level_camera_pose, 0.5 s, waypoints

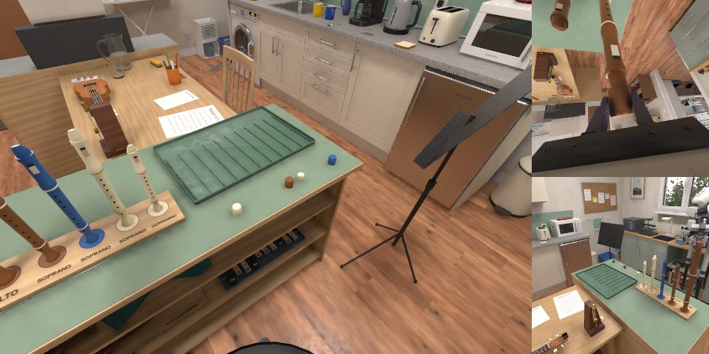R -639 150 295, -62 71 33, -48 0 -88, 36. Base. Camera 645, 0 69 73, 100 0 0
R340537324438571533452500412036 B500500500

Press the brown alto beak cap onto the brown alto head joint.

R340540324438571533452500412000
